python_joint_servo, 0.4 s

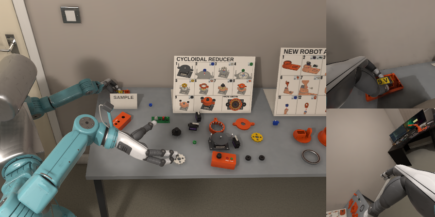R joints 30 129 16 133 -113 75 0, 487 -389 503, 97 8 -22, 4 -98 -20, 96, tips 15 -12 123, 21 106 124, 4 106 125. L joints 27 25 -7 97 -2 -59 93, 645 364 22, 64 -31 -71, -43 -90 1, 11, tips 15 -29 124, 15 -65 125, 6 -45 62. Torso joints 205. Base. Camera 172 -897 1216, 37 61 -70, 87 -49 4
right.servo_j([0.517, 2.246, 0.283, 2.328, -1.968, 1.303, 0.001])
right.gripper.move(0.096)
right.move_thumb(0.015, -0.012, 0.123)
right.move_index(0.021, 0.106, 0.124)
right.move_middle(0.004, 0.106, 0.125)
left.servo_j([0.471, 0.434, -0.114, 1.686, -0.030, -1.038, 1.629])
left.gripper.move(0.011)
left.move_thumb(0.015, -0.029, 0.124)
left.move_index(0.015, -0.065, 0.125)
left.move_middle(0.006, -0.045, 0.062)
torso.move(0.205)
base.move(0.000, 0.000, 0.000)

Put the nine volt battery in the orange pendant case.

left.servo_j([0.472, 0.434, -0.113, 1.688, -0.030, -1.041, 1.628])
left.gripper.move(0.016)
left.move_thumb(0.014, -0.026, 0.124)
left.move_index(0.015, -0.068, 0.126)
